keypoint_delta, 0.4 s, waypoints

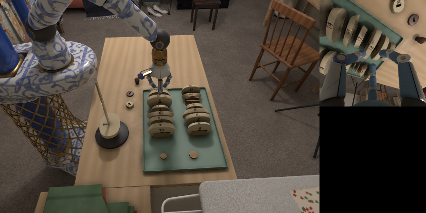R -4 665 699, -1 100 5, -5 -5 100, 38, tips 0 -27 147, 23 13 146, -23 14 147. Base. Camera 803, 0 75 66, 100 0 0

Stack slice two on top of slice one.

R499549502504500493503501502t500500500i500500500m500500500 B500500500
